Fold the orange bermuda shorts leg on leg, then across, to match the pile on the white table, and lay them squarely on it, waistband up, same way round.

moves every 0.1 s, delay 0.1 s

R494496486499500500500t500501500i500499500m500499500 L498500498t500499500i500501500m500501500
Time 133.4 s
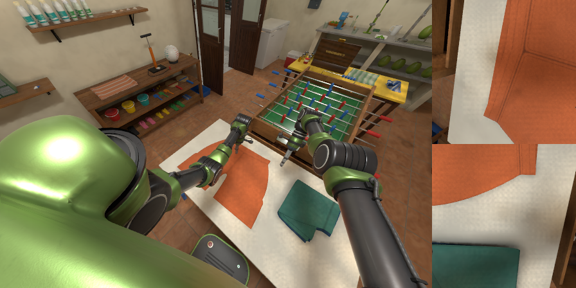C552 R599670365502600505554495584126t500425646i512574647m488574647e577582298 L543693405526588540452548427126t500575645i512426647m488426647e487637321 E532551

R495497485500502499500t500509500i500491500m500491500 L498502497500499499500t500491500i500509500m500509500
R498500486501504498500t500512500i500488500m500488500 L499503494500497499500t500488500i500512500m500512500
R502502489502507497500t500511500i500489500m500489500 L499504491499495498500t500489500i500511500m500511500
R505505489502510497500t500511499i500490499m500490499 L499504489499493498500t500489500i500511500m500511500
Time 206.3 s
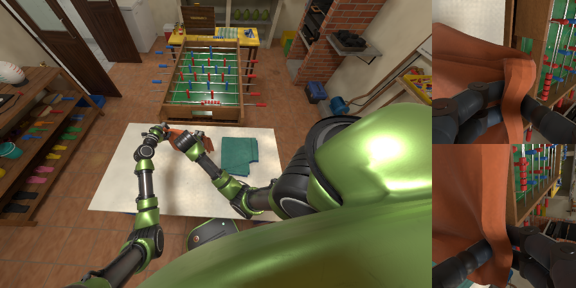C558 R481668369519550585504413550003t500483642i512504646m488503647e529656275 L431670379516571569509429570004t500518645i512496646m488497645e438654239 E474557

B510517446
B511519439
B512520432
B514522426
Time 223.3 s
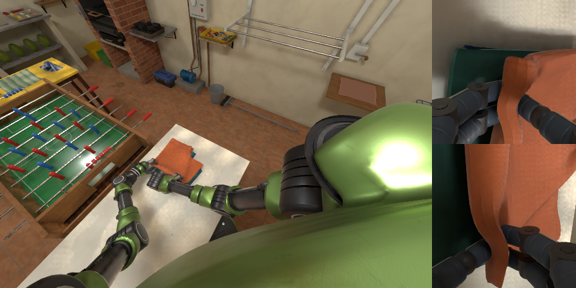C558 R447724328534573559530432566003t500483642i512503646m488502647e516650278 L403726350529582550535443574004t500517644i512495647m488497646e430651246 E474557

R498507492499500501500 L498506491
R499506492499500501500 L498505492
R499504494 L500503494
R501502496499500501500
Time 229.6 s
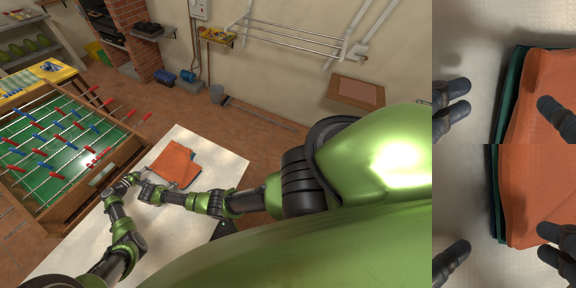C557 R440725310534577554534437570059t500461646i512537647m488537647e512649274 L395726334531581550536441572059t500538645i512463646m488463647e431653239 E474557

R499495487498500502500 L496495488
R501494487498500502500 L496494489
R502493488497500501500 L496492489
R503492488497500501500 L496491490
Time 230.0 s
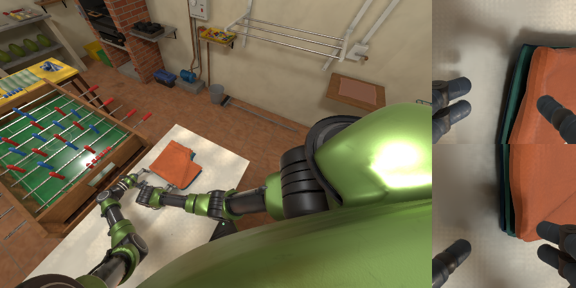C557 R438723305532579552535439571059t500461646i512537647m488537647e513649273 L393725331531581550536441572059t500538645i512463646m488463647e431654237 E474557

R504492488497500501500 L497490490
R505492489498500502500 L497490491
R505491489498500502500 L498490491
R505491490498500501500 L498491492
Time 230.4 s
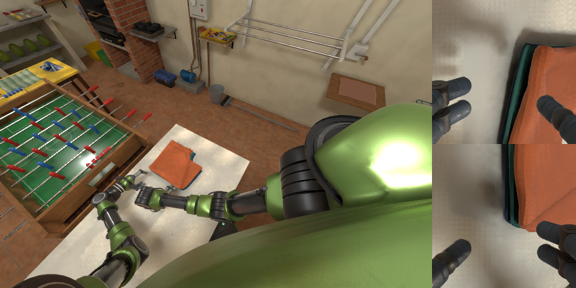C557 R439721302531581550536442573059t500461646i512537647m488537647e515650272 L391722328531581550536441572059t500538645i512463646m488463647e432654235 E474557

R505492490498500501500 L498491492
R505493491 L498491493
R505493492498500501500 L498491493
R505493493 L499492494
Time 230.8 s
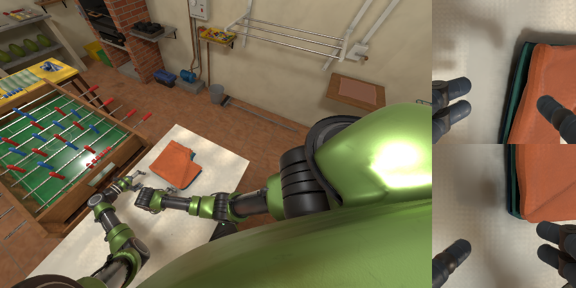C557 R440718299530583548537444574059t500461646i512537647m488537647e517651271 L390719325531581550536441572059t500538645i512463646m488463647e433655233 E474557

hold
R503498497
hold
hold
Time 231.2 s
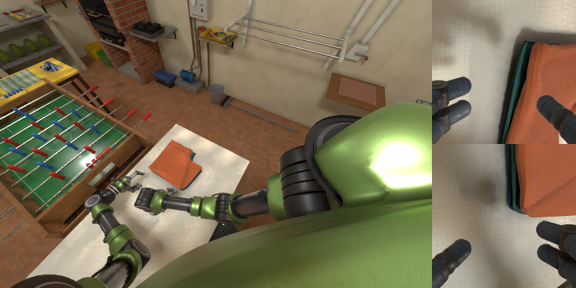C557 R440716297529583547537445575059t500461646i512537647m488537647e519652271 L389717324531581550536441572059t500538645i512463646m488463647e434655232 E474557

hold
hold
R503501500
R504501500
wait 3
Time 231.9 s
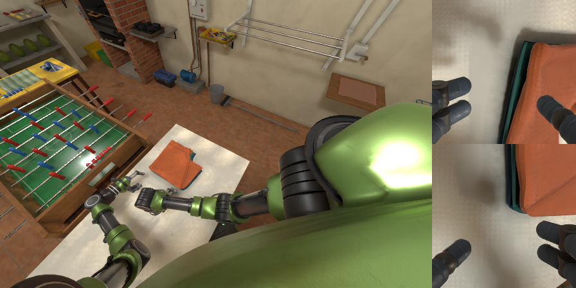C557 R441716297529583547537445575059t500461646i512537647m488537647e519652271 L389717324531581550536441572059t500538645i512463646m488463647e434655232 E474557

R502498499t500498500i500503500m500502500 L501497498t500502500i500498500m500497500
R502496498t500489500i500511500m500511500 L500495496t500511500i500489500m500489500
R502494497t500481500i500519500m500519500 L499492495t500519500i500481500m500481500
R503494496t500475500i500525500m500525500 L499491494t500525500i500475500m500475500
R503493496t500474500i500527500m500527500 L499490493t500525500i500473500m500474500
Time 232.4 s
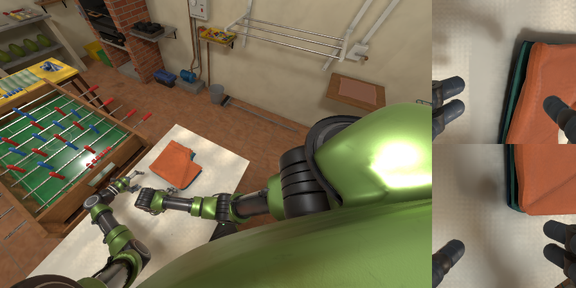C557 R441715297529583547537445575077t500452646i512547647m488547647e520652271 L389716323531581550536441572077t500548646i512453647m488454647e434655232 E474557

R503492496t500483500i500518500m500518500 L498490493t500519500i500482500m500484500
R503490495t500490499i500510499m500510499 L497489492i500490499m500490499
R503490495 L497488492
R503489495 L498487491
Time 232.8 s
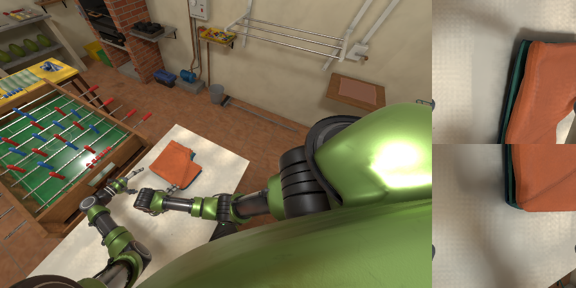C557 R442713296529583547537445575126t500427646i512573647m488573647e520652270 L387712321531581550536441572126t500574646i512427647m488429647e435655231 E474557

R503489495 L498486491i500499500
R503488495 L497486491
R503488494 L497485491
R503488494 L497485490
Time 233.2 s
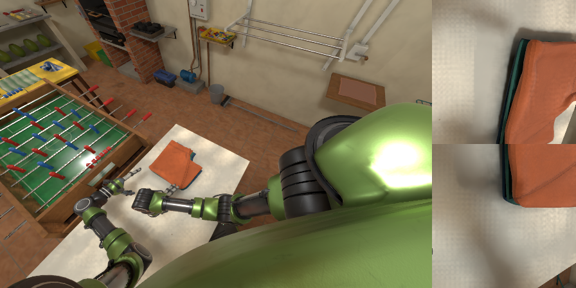C557 R442709294529583547537445575126t500425645i512574647m488574647e521653270 L386708319531581550536441572126t500575646i512426646m488427647e436656230 E474557

R504488494 L497485490
R504488494 L497485490
R504488494 L497485491
R503488494 L497485491
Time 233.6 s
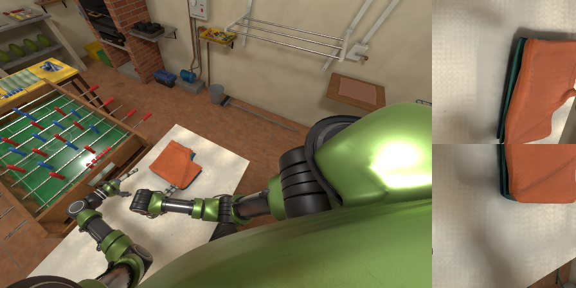C557 R442705292529583547537445575126t500425645i512574646m488574647e522653269 L384703316531581550536441572126t500575646i512426646m488427647e436656229 E474557

R503488495 L497485491
R503488495 L497486491
R503489495 L497487491
R503490495 L497488492
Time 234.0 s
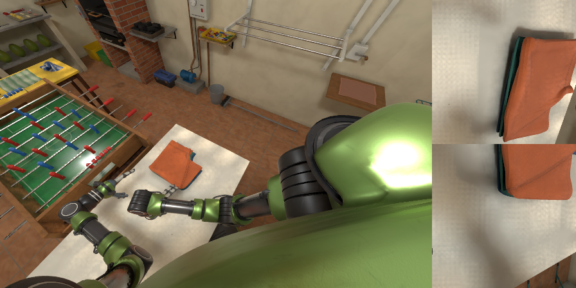C557 R443701291529583547537445575126t500425645i512574646m488574647e522653269 L383698313531581550536441572126t500575646i512426646m488427647e437656228 E474557

R503491496 L498488492
R503492496 L498489493
R502492496 L499490493
R503493496 L499492494
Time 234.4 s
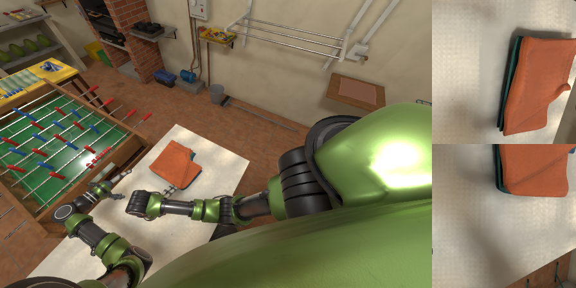C557 R443697290529583547537445575126t500425645i512574646m488574647e522653269 L381694311531581550536441572126t500575646i512426646m488427647e436656227 E474557

R502494497 L499493495
R502496498 L500495496
hold
hold
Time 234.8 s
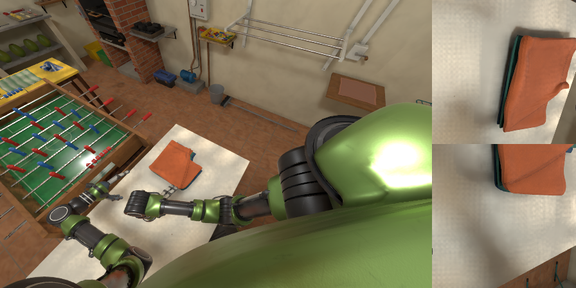C557 R443695289529583547537445575126t500425645i512574646m488574647e522653269 L380692309531581550536441572126t500575646i512426646m488427647e436656227 E474557

hold
hold
hold
hold
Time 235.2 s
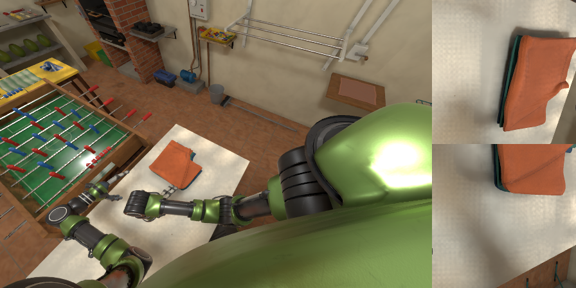C557 R443695289529583547537445575126t500425645i512574646m488574647e522653269 L380692309531581550536441572126t500575646i512426646m488427647e436656227 E474557

hold
hold
hold
hold
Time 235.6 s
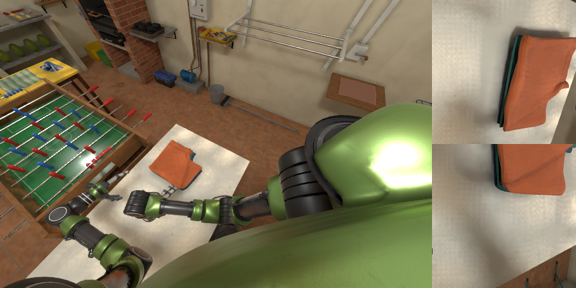C557 R443695289529583547537445575126t500425645i512574646m488574647e522653269 L380692309531581550536441572126t500575646i512426646m488427647e436656227 E474557

done
